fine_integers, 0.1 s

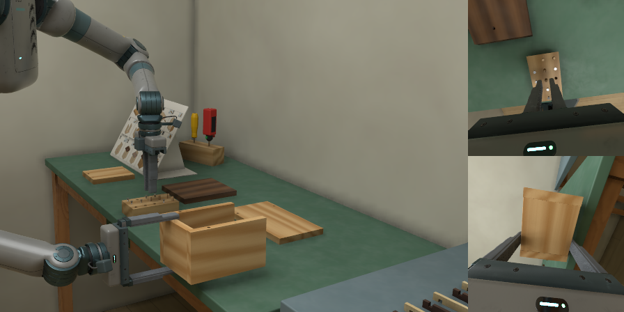R 480 -161 79, 88 47 -1, 2 -5 -100, 119. L 396 256 82, 0 0 -100, 48 -88 0, 19. Base. Camera 525 -1381 599, 7 97 -25, 100 -7 3
48048,-16095,7877,-14399,8110,-8772,11888,39635,25613,8180,30403,7848,-4,1947,0,0,0

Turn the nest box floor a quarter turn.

47861,-16118,6354,-14048,8338,-8449,10885,39616,25622,8120,30416,7865,19,1947,-5,5,2
